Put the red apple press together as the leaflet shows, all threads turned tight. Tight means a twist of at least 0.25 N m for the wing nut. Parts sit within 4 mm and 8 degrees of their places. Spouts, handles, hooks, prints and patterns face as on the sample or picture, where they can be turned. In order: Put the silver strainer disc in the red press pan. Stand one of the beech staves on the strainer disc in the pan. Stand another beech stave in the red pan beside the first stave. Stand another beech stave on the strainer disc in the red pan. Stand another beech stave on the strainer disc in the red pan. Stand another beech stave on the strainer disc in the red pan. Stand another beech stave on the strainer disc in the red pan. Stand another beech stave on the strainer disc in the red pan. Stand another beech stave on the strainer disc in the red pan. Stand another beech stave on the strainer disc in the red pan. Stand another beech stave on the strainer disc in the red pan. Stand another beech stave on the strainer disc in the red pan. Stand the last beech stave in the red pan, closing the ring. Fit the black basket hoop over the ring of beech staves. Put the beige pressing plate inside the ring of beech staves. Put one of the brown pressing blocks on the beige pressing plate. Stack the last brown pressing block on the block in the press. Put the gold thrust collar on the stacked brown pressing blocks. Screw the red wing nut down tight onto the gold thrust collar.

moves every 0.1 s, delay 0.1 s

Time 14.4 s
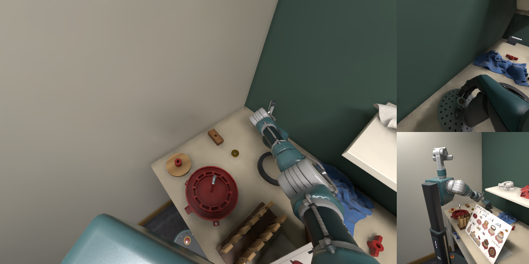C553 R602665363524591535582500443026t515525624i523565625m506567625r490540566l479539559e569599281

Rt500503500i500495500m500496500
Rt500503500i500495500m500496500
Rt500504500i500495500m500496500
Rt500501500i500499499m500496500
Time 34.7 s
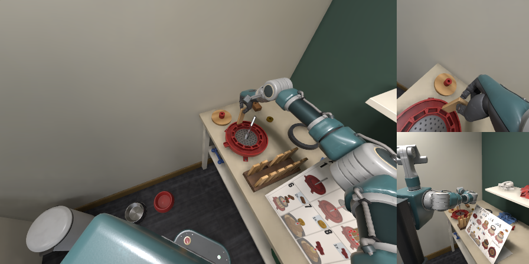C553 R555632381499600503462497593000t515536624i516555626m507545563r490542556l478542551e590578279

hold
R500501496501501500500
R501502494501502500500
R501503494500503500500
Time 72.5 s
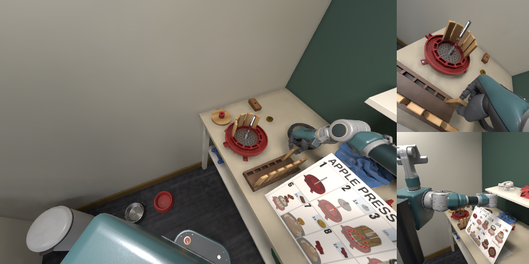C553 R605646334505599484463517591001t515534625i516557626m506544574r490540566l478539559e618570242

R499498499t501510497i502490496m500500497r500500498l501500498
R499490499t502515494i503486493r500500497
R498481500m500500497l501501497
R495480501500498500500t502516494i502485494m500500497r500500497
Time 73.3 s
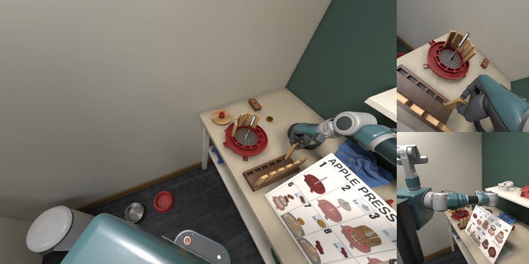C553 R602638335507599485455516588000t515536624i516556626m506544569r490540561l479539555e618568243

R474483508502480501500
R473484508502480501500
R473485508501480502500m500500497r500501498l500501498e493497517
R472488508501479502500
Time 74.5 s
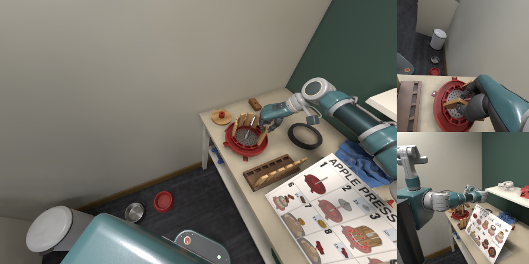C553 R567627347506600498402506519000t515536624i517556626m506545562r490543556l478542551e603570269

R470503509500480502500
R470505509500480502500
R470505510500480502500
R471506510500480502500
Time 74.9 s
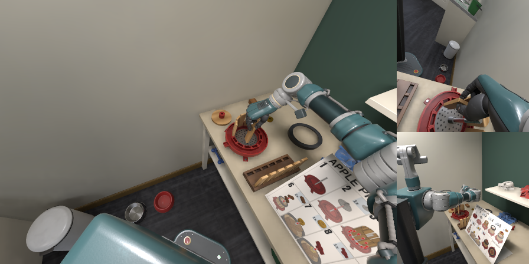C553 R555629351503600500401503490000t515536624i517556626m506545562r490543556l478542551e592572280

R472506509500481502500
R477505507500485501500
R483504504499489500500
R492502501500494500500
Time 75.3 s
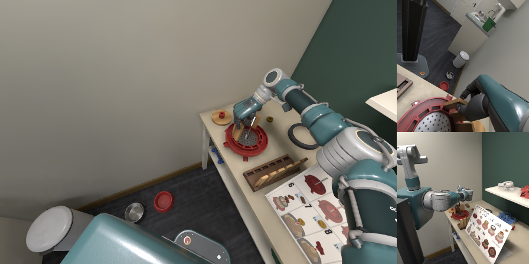C553 R546632355500600500406500466000t515536624i517556626m506545562r490543556l478542551e579573288

hold
hold
R499499499t503514496
hold
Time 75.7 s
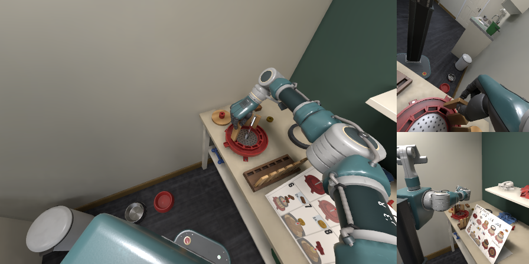C553 R545632355500600500407500463000t515536624i517556626m506545562r490543556l478542551e578573289

R500500500501502498500
R502501500502503496500
R503502500502504495500
R502502500501504496500
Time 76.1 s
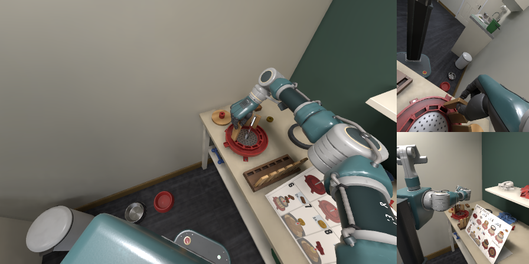C553 R545633356503600501406503465000t515536625i517556626m506545562r490543556l478542551e579573288

R500504500
R499505500
R498507499500501500500
R499508498e498500501
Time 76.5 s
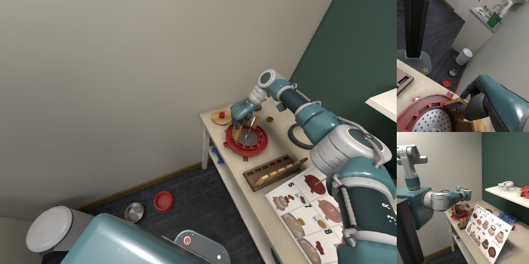C553 R546635356506600502405507468000t515536625i517556626m506545562r490543556l478542551e579573288

R499509498e496501502
R499509499
R498509499
R498508499
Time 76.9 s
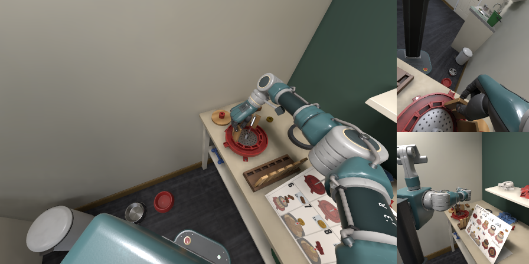C553 R546639356506600502405506469000t515536625i517556626m506545562r490543556l478542551e579575288

hold
R499501499
hold
hold
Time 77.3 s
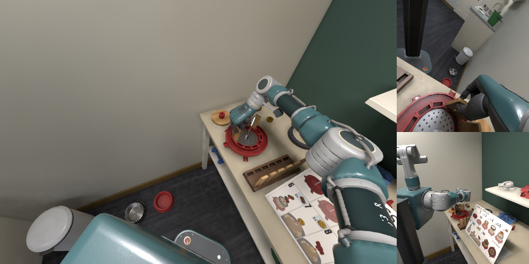C553 R546641356506600502405506469000t515536625i517555626m506545562r490543556l478542551e578575288

Rt502511496i501488496
R498499499t501504499i501496499
Rt500499500i500501500
R499498499t500499500
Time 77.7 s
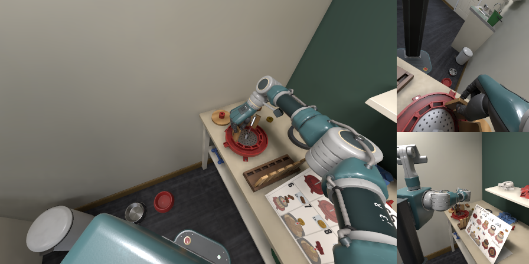C553 R546640356506600502405506469001t515535625i516556626m506545562r490543556l478542551e578575288

R499497499t500498500i500502500
R499495499t500498500i500502500
R499488499t500495500i499507500m500500502r500499501l500499501
R500481498t500490499i499511499r500499502l500500503
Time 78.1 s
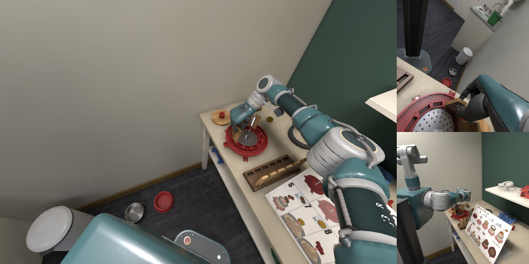C553 R546638356506600502405507469005t515532625i517559626m506545563r490543556l478542551e579574288

R502482495501503500500i499511499m500499507r500498506l500499504
R505488491501508500500t500495500m500498508r500499504l501498506
R510492485502513501500i499503500m500499507r500498504
R513495481503516502500m500500502r500498503l500499502
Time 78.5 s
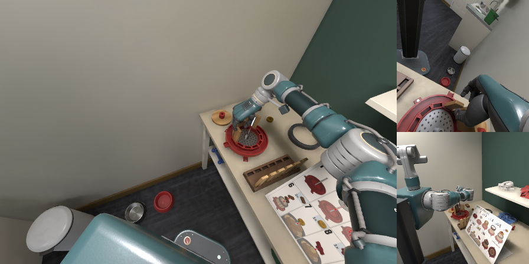C553 R548633354506600502403507476018t515524624i516570625m506544570r490541561l478540556e585572285

R515496478503518502500m500500502r500499503l500500502e540500466
R515497477503519501500m500500502
R514496477503519501500r500500502
R514497477503520501500m500500502r500500502
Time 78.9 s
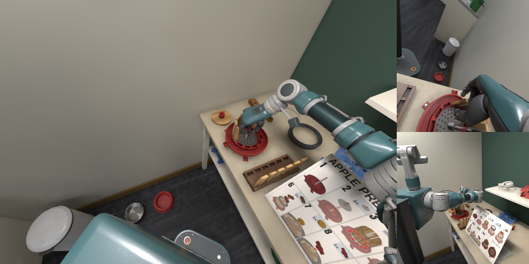C553 R554631346506600506400506502018t515524625i515571625m506543573r490540564l478540559e600572272

R515498478503520501500l501499501
R516498478504519500500r500501501
R516499478504519500500
R515500477503519500500e519493463
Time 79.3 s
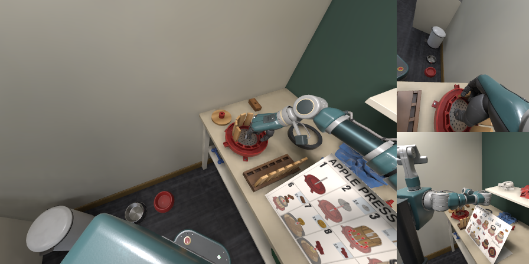C553 R561630337507599509405504530018t515524625i515570625m506543574r490540566l479539560e612572256

R515501477503520500500
R515500478503520499500
R515502478503519499500
R515504479503519499500
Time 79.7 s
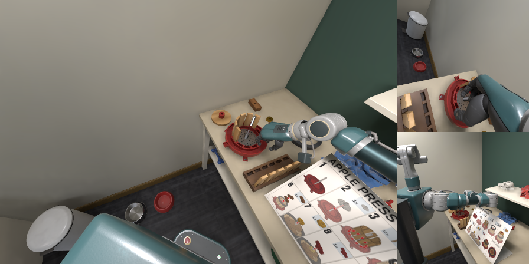C553 R569631327510599511418502558018t515524625i515570625m506543574r490540566l479539560e620569238

R514506479503519498500
R514506479503519498500
R513508479503520498500
R514510480503520498500
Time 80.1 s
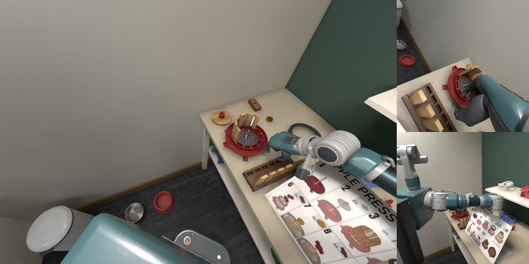C553 R575634319516598512437501578018t515524625i515570625m506543574r490540566l479539560e622568225

R513511480502519498500
R512510482502518497500
R510508486502514497500
R506505490501510498500
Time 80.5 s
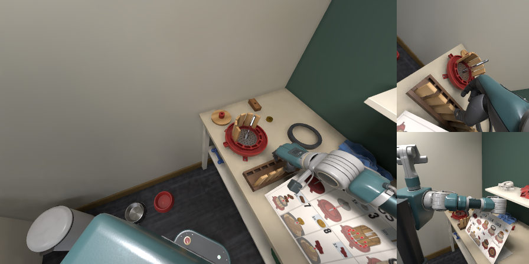C553 R581638312521597510458500591018t515524625i515570625m506543574r490540566l479539560e623570217

R503503494501506499500
hold
R499499500500500500500
hold
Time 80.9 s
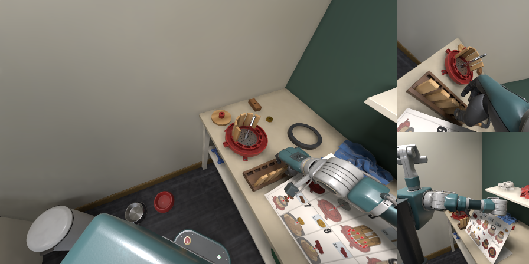C553 R582639310523597510463499593018t515524625i515570625m506543574r490540566l479539560e622570215

hold
R498506499t500504500i500498500
R498513499t500506500i500495500
R498517499t500506500
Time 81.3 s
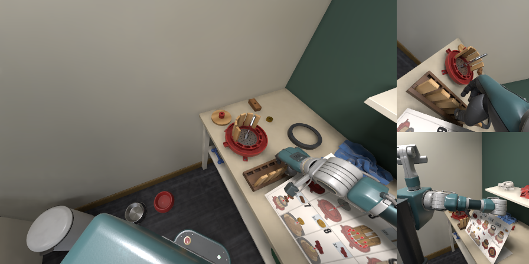C553 R582641310522597509462500593014t515527625i515569625m506543574r490540566l479539560e622571216

R499515500t500505500i500495500
R499512499t500505500i500495500
R499508499t500505500i501495500
Rt500505500i501495500
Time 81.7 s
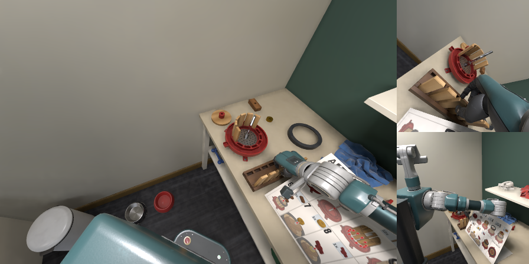C553 R582646310522597509463500593005t515533625i515563625m506543574r490540566l479539560e622573217

Rt500505500i501495500
Rt500505500i500495500
Rt500505500i500495500
Rt500504499i500496499
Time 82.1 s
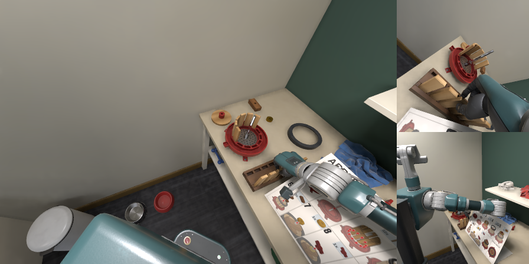C553 R582646310522597509463500593000t515537625i516559626m506543574r490540566l479539560e622574217

R499499500t501509496i502491496m500500498r500500498l500501498
R499491500t501514494i502486494m500500497r500500497l501500497
R498483500t501515494
R496482504500502500500m500500497r500500497l501500497
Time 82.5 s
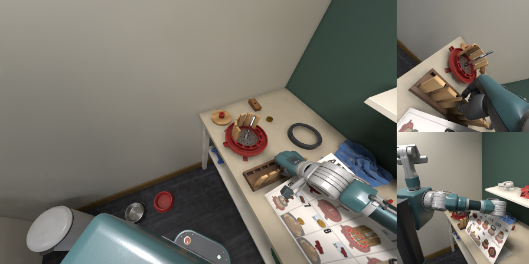C553 R582643310522597509463500593000t515538624i516558625m507543572r490540564l479539557e622572216

R494486510501504500500i502487495m500500497r500500497e501496510
R492490519501508500500t502514495m500500497l500500498e498503522
R491491526501512500500m500500497r500500497l500500498
R493492527500515500500
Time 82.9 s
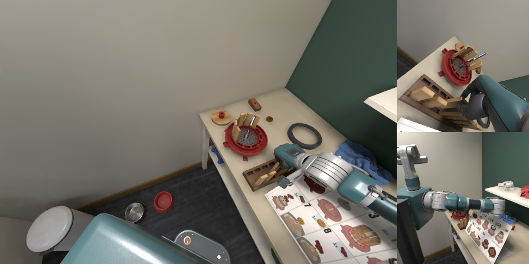C553 R580639316523597508470499595000t515538624i516558625m507544569r490540561l479539555e622572221

R495492524500517500500m500500497r500501497l500501498
R497492522500518500500
R498492521500518499500m500500497l500501498
R499493521500517499500m500500497r499501498
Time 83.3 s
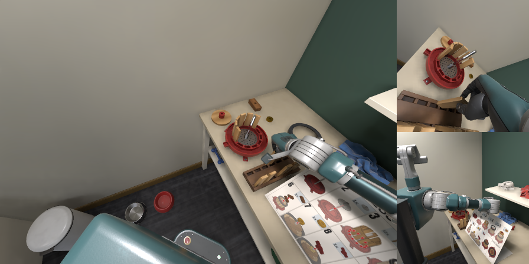C553 R579636327524597501497500600000t515538624i516558625m507544565r490541558l479540553e618578236

R499493522500517499500
R498494522500517500500
R498494521501517500500m500501499r500502499l500501499
R499494521501518499500
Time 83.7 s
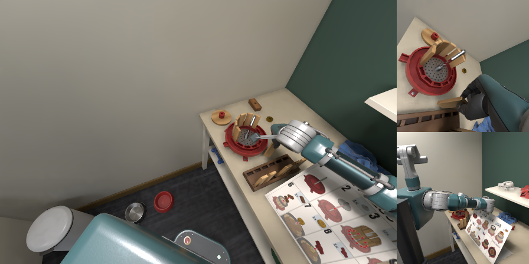C553 R579634335523597495521500598000t515538624i516558625m507544563r490542556l478541551e613581247

R500495522500518499500e485501530
R499496523500517499500
R500496522500517499500
R499496522501517500500
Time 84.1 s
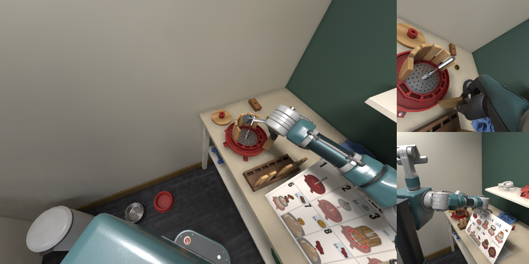C553 R579632343523597490542500591000t515538624i516558625m507545563r490543556l478542551e609581257

R499496522501517500500
R499497522500517499500
R500497522500517499500
R500498523501517499500
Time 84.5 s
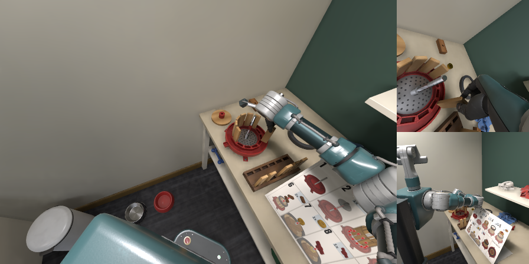C553 R580631353520597485563500578000t515538624i516558625m507545563r490543556l478542551e600582268

R500498523501517499500
R500498522500518499500
R500499522500517500500
R500501522501517499500
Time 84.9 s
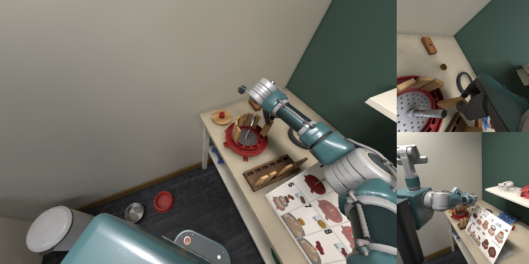C553 R580631363515597480582499557000t515538624i516558625m507545563r490543556l478542551e586581281

R501503521501516499500
R500503516501514499500
R500503511500510499500
R500501505500505499500
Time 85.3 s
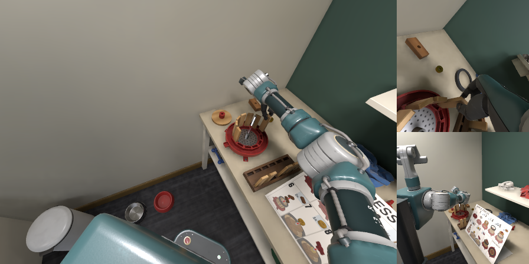C553 R581632370512597478591498541000t515538624i516558625m507545563r490543556l478542551e576579288

hold
hold
hold
R495501497501501500500
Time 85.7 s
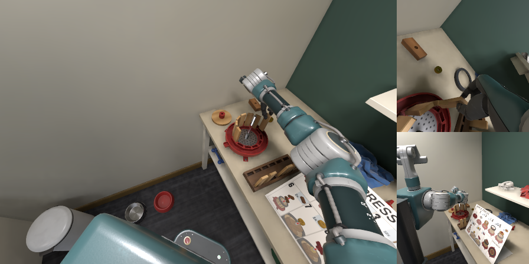C553 R581632371512597477592498538000t515538624i516558625m507545563r490543556l478542551e572578290

R493503496
R493503496500502500500
R494502497500502499500
R495503498
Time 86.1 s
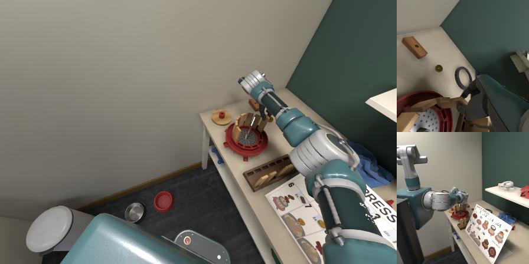C553 R579634370511597478593498536000t515538624i516558625m507545563r490543556l478542551e571580290

R497505499
R499506499
R499508499
R499509499
